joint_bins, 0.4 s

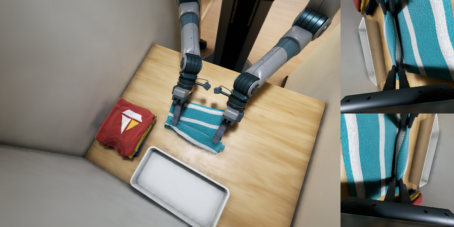R joints -3 3 -18 97 -22 -49 -56, 594 -163 38, 75 -7 -66, 65 -10 75, 12. L joints 6 2 -31 88 -14 -46 -62, 624 25 38, 73 -17 -66, -65 10 -75, 9. Torso joints 920. Camera 789 -23 812, -27 -21 -94, -31 94 -12

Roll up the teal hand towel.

127 127 128 130 132 121 126 13 126 126 130 130 128 121 125 12 128
